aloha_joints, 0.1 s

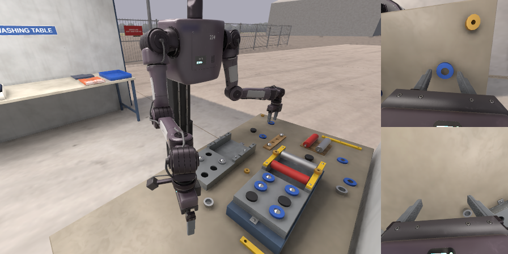R joints 13 6 18 86 12 -100 81, 489 -393 121, 0 0 -100, -93 38 0, 110. L joints 4 7 67 79 11 -87 95, 228 616 34, 1 0 -100, 12 99 0, 60. Torso joints 915. Base. Camera 778 -598 619, -69 54 -48, 62 78 0
[0.072, 0.124, 1.175, 1.381, 0.188, -1.522, 1.656, 0.55, 0.221, 0.111, 0.315, 1.498, 0.215, -1.745, 1.413, 1.00, 0.915, 0.000, 0.000, 0.000]

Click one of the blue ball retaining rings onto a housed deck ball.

[0.069, 0.118, 1.175, 1.389, 0.189, -1.524, 1.655, 0.55, 0.221, 0.111, 0.315, 1.498, 0.215, -1.745, 1.413, 1.00, 0.915, 0.000, 0.000, 0.000]
